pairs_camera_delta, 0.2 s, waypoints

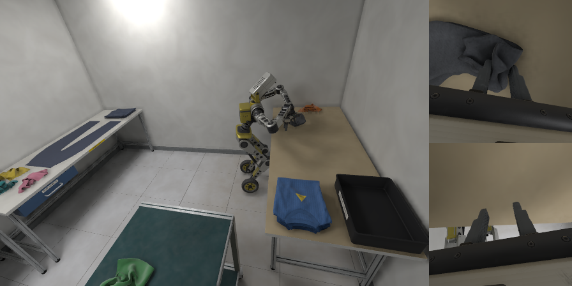R 668 -139 1886, 13 83 54, -9 55 -83, 42. L 848 -211 2158, 36 72 59, -83 54 -15, 30. Base. Camera 1913, -13 -83 -54

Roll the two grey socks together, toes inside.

R: position x=+0 y=+0 z=+0 rotation rx=+0.0 ry=-0.4 rz=-0.2 | L: position x=+0 y=+0 z=+0 grip=-2 | base forward=+0 left=+0 turn_left=+0.0
